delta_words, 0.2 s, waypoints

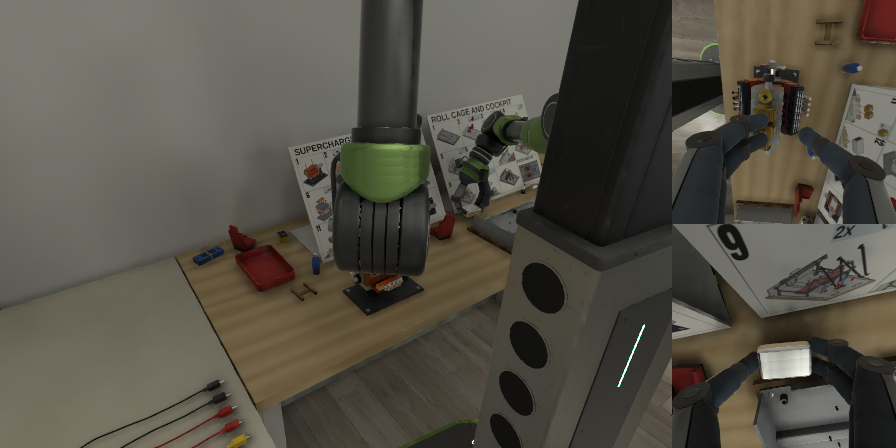R 370 606 1134, 1 100 0, 90 -1 43, 45, tips 0 -31 144, 12 32 146, -12 32 146. L 61 462 815, 1 100 -1, -52 1 86, 31, tips 0 24 145, 12 -24 148, -12 -24 148. Base. Camera 1421, -1 50 87, 100 3 0

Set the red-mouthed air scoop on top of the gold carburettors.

R left 46 up 35 near 12 tipaway 1 ccw 1 tipright 2 close 15t500529490i500474493m500474493 L left 5 up 15 away 3 tipaway 1 ccw 3 tipright 1 open 8t500500500i500492503m500494502 B500500500
